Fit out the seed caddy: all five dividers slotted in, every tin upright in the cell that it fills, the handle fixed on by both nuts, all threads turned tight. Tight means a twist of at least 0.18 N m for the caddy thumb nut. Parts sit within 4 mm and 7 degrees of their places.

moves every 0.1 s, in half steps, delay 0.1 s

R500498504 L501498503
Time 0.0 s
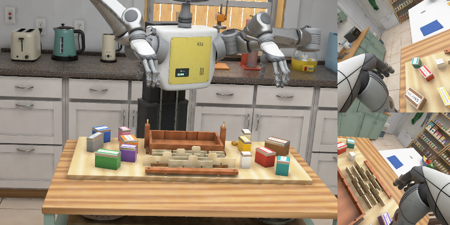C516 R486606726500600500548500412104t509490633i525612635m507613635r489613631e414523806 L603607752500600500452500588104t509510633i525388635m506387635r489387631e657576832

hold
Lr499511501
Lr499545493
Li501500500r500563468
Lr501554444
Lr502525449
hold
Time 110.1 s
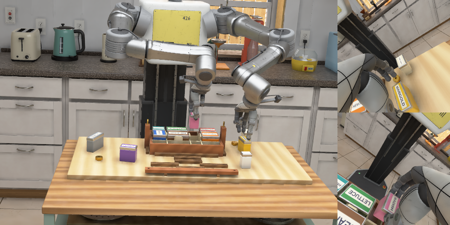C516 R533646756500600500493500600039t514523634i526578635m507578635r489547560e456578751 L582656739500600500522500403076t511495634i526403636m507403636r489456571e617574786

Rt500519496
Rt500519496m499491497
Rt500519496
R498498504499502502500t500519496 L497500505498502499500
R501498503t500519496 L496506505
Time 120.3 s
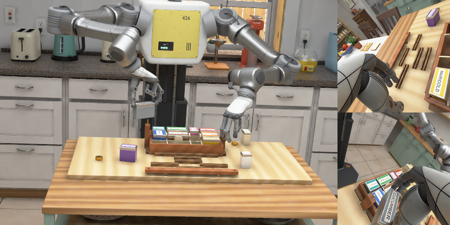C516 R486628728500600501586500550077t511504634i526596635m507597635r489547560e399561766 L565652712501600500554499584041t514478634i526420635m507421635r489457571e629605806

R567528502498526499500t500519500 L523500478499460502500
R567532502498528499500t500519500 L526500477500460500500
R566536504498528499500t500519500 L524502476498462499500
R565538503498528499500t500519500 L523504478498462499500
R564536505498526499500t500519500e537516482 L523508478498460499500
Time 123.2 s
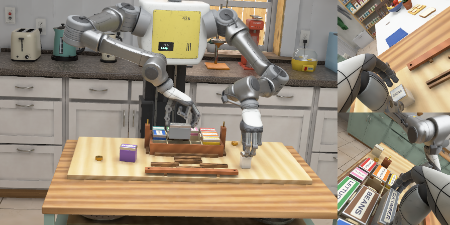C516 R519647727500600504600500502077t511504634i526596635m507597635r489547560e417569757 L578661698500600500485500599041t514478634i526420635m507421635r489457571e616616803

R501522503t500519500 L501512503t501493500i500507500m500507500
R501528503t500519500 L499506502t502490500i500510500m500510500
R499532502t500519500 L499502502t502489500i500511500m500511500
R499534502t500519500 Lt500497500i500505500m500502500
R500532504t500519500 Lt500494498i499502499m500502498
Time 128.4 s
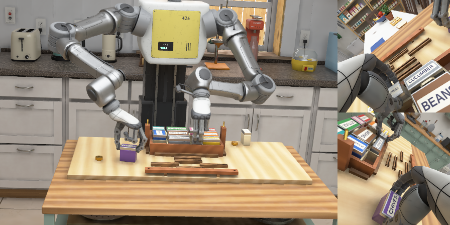C516 R473663702500600500599500486054t513514634i525585636m507585636r489543570e400578767 L535660729502600499494502600025t515471634i526429635m507429635r489453560e604627805

R503488503t501521496i499489498m500489497r500500497 L501506503
R503474503t501520496r500500497 L501500503t500501500i500499500m500499500
R503452503t501520497r500500497 L501490503i500499500
R506432505500496500500t501520497r500500497 L501476503t500503500i500497500m500497500e503486488
R515420511500488500500t501520497r500501497 L501456503t499505500i500495500m500494500r500501503
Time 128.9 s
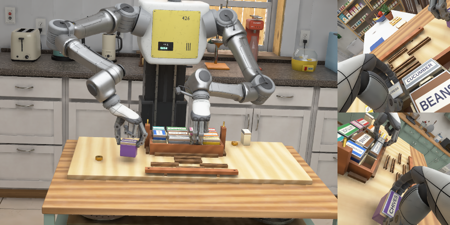C516 R473657702500600500599500486053t513515634i525584635m507584635r489543565e399575767 L535661728502600498494502600029t515473634i526427635m507427636r489453560e604628806

R525418518500482500500t501520497r500501497 L503438503500502500500t500501500i500498500m500498500r500502505
R535432525500474500500t501520497e517474486 L510424507500506500500t500503500i500496500m500497500r500503507
R543454531500466500500t501520497r500501498 L517420515500512500500m500498500r500502507
R547474533500462500500t501520497 L528430520500522500500r500501505
R549488532500460500500t501520497r500501499 L537448526502530501500r500500503
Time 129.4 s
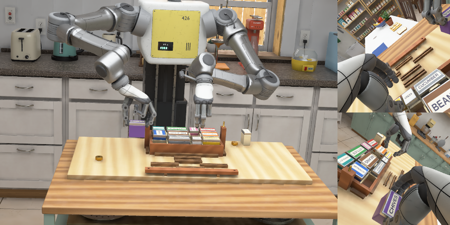C516 R480641706500600499600500505053t513515634i525584635m507584635r489545562e400567766 L536645730502600498498502600038t514477634i526422635m507422636r489456568e608621802

R549496532502460501500t501520497i500490499r500502499 L543468531502534501500r500500502
R548498533502462501500t501520497 L545484532502536501500e571472533
R546498534500462500500t501520497 L546496534502536501500
R545498532500462500500t501520497 L546498534502536501500
R547498533500462500500t501520497e553506476 L546500534500538500500
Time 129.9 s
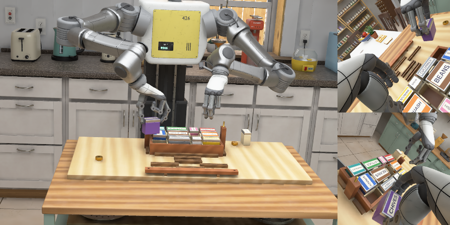C516 R493640715500600499591500542053t513515634i526584635m507584635r489547560e409570761 L548638738501600498531501595040t514477634i526421635m507421636r489456571e625614809

R547498533500462500500t501520497 L545498532500538500500
R547496533500462500500t501520497 L545500532502536501500
R547496533502462501500t501520497 L544498534502536501500
R545498532500462500500t501520497 L544498534502536501500
R544498534500462500500t501520497 L544500534502536501500
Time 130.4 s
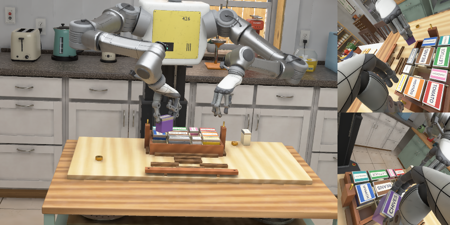C516 R505640723500600500570500571053t513515634i526584635m507584635r489547560e422572756 L559638746501600498561501579040t514477634i526421635m507421636r489456571e640607820

R544498534500462500500t501520497 L545500532502536501500
R547498533499462502500t501520497e568502485 L545500532502538501500
R545500532499462502500t501520497e570500486 L545506532502536501500
R545502532500462500500t501520497 L544514534502536501500
R544508534500462500500t501520497 L542528533502536501500
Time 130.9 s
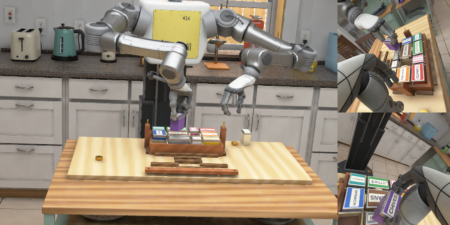C516 R516640730500600499545501589053t513515634i526584635m507584635r489547560e437573752 L570639753500600499582501558040t514477634i526421635m507421636r489456571e651595831

R543508531500462500500t501520497 L543536531501536498500
R542512533500462500500t501520497 L542546533501536498500
R542512533500462500500t501520497 L540548532503538499500
R539512531500464500500t501520497 L537546530502534501500
R534510527500470500500t501520497e565504503 L532540526500530500500
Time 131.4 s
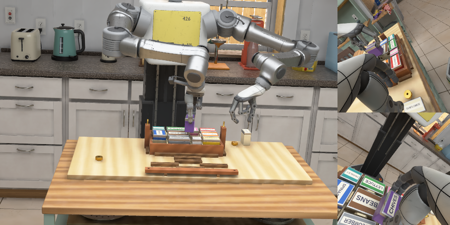C516 R528643738500600500512500599053t513515634i526584635m507584635r489547560e454576751 L582649761500600499596500528040t514477634i526421635m507421636r489456571e656592838

R524506520500478500500t501520497 L522528519501522498500
R514502513500486500500t501520497 L512516512501514498500
Rt501520497 L504508506
R498498504498498499500t501520497
Rt501520497
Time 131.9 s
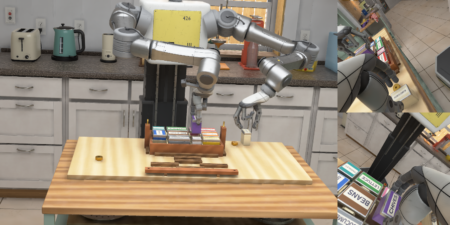C516 R534645742500600500494500600053t513515634i526584635m507584635r489547560e463577752 L588656765500600500599500511040t514477634i526421635m507421636r489456571e656592840

Rt501520497
Rt501520497
Rt501520497
R496500500t501520497 L495498502
R493500501t501520497
Rt501520497i498490498
Rt501520497
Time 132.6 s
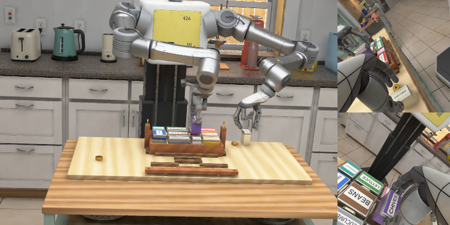C516 R534646742500600500493500600053t513515634i526584635m507584635r489547560e463577752 L587656765500600500599500511040t514477634i526421635m507421636r489456571e656592840

Rt501520497
Rt500520497i499490499m500490498
R497498501t500520497 L497500501
R497502501502500501500t500520497 L496504500
R497506501t500520497 L496510500
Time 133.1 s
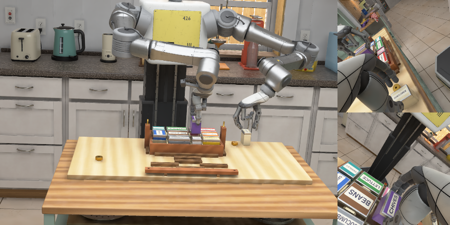C516 R534646742500600500493500600053t513515634i525584635m507584635r489547560e463577751 L587656765500600500599500511040t514477634i526421635m507421636r489456571e656593840

R497512501t500520497 L496518500
R497518501t500520497 L497522501
R497526503t500520497 L497522501
R497530503t500520497 L497518501t501496500i500503500m500504499
R497530503t500520497 L497512503t501493500i500506500m500508499
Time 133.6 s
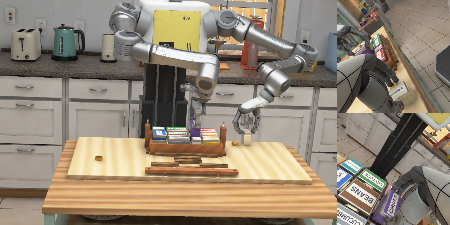C516 R534651741500600501493499600053t513515634i525584635m507584635r489547560e464580752 L587662765500600500599500511040t514477634i526421635m507421636r489456571e655595839

R498526504t500510499i500495499m500495499 Lt502490500i500509500m500511500
R498518504t500499500i500499500m500499500 L497500501t502489500i500511500m500511500
R498510504i500501500m500501500 Lt500498500i499500500m500500499
Lt501491497i499501499m500502498r500500498
Rt500501500i500502500m500501500 L499500502t501483494i498504498m500505496r500500497
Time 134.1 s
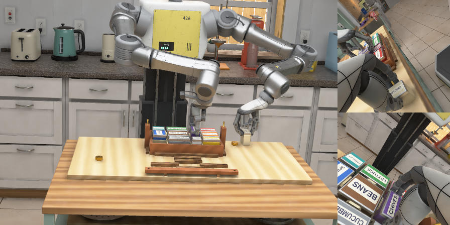C516 R534657742500600501493499600056t512513634i526585635m507585635r489547560e465584753 L587663765500600500599500511027t515472635i526428636m507428636r489456571e654597839

R497498501t500499500m500501500 Lt501483495i499507498m500508497r500500497
R497494501t499496500i500505500m500506500 L499492502t501483496i499510498m499510497r500500497
R497488501i500505500m500506500r500498505 L498484504t501484496r500500497
R497476503t500498500 L497468503t501484496r500500497
R497464503i500502500r500499506e500476496 L494448499501498498500t501482495i499508498r500500497
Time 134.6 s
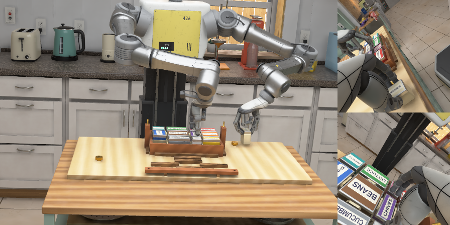C516 R534655741500600501493499600065t512509634i526590635m507591635r489546563e465584753 L587662765500600500599500511025t515470634i526428635m506429635r489456566e655596839

R493454501500502500500t501505500i500496500m499495500r500498507 L486430496501494498500t501482495r500499497
R485448495500504500500t501508500i500492500m499492500 L475418493500488500500t501482495r500499497
R470456488500508500500t502511500i500489500m500489500r500499504 L458412485500480500500t501482495r500499497e500466476
R456468482500514500500t502511500i500489500m500489500 L442412478500472500500t501482495r500499498
R440480472500520500500t500502500i500499500m500498500 L430418470500468500500t501482495
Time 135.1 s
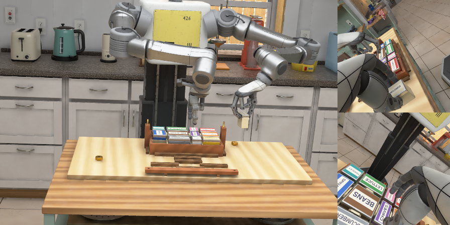C516 R531645740500600500496500600051t513517634i526584635m507584636r489543571e460577751 L582645763500600500598500520025t515470634i526428635m506429635r489455562e656588837

R429490467500522500500t500508499i500496499m500496499r500500498 L427428468499466502500t500483495r500498499
R422496464500524500500t500499500i500498500m500498500r500499500e436494501 L424442469499464502500t500483495
R421500466500524500500t500503500r500500501e434494505 L426462470499462502500t500483495
R422498464500526500500t500504500i500498500m500497500r500500501e438496506 L426480470500462500500t500482495
R420498463500526500500t500500501i500499500m500499500e441498508 L426492470498464499500t500482495
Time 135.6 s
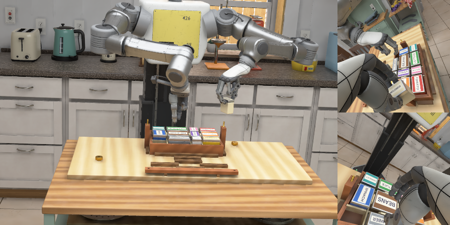C516 R512643731500600500518500598037t514523634i526577635m507577635r489543571e442574751 L563628754500600500585500552025t515470634i526428635m506429635r489453560e651587825

R420500463500526500500t500501500i500499500m500499500e445498510 L426496470498464499500t500483495
R419500465500524500500t500499500i500501500m500501500e446498512 L426498470497464501500t500483495
R422498464500524500500e452500513 L426502470499462502500t500483495
R422498464500526500500e454498514 L425506472500462500500t500483495
R424500465500526500500e461500513 L426510470498464499500t500483495
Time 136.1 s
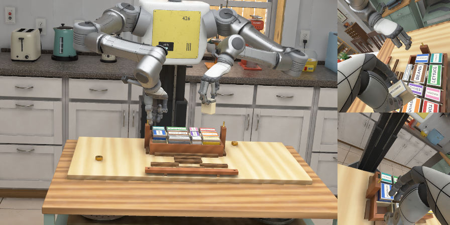C516 R491643720500600501541500591035t514525634i526577635m507576635r489543571e426573754 L543627745500600500564500577025t515470634i526428635m506429635r489453560e637597809

R424502465500524500500e465500513 L428518471498464499500t499483495
R424510465500524500500e470504513 L428526471498464499500t499483495
R424522465499526502500e474512512 L429532472498464499500t499483495
R424536465499526502500e485520509 L428534469500464500500t499483495
R422548464497524501500 L428536469500462500500t499483495
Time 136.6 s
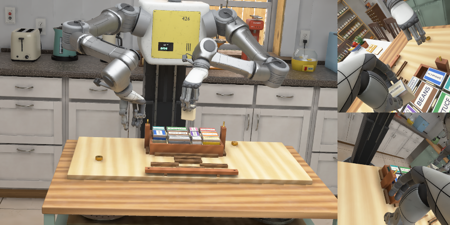C516 R471646710500600501561499579036t514525634i526577635m507577635r489543571e415574758 L524633737500600500536500593025t515470634i526428635m506429635r489453560e615606795

R426560466497524501500 L429538472498464499500t499483495
R427564466500524500500 L429538472498464499500t499483495
R433558469500522500500 L434534472498466499500t499483495
R444548474497520501500 L441532475500468500500t499483495
R459536483497514503500 L456526482500474500500t499483495
